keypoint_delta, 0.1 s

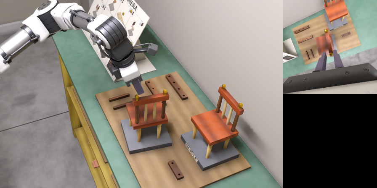R 5 718 767, 32 94 11, 27 2 -96, 23. Base. Camera 1020, 1 70 72, 100 -2 0

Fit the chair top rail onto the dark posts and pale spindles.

R470481492
